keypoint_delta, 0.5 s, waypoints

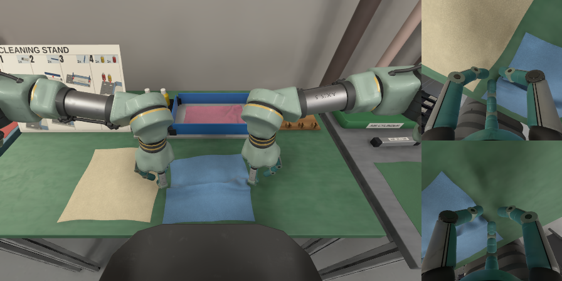R 140 483 302, 14 99 0, 48 -7 -87, 29, tips 0 -26 146, 18 10 146, -18 10 145. L -152 483 289, -14 99 0, 49 7 87, 18, tips 0 23 144, 12 -7 143, -13 -7 142. Base. Head 0 48. Camera 532, 0 75 67, 100 0 0

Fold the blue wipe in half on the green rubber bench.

R492499501496501505501500496t500501501i504502501m496502501 L509500499510502514494500487t500502503i510495504m491495504 B500500500 E500500
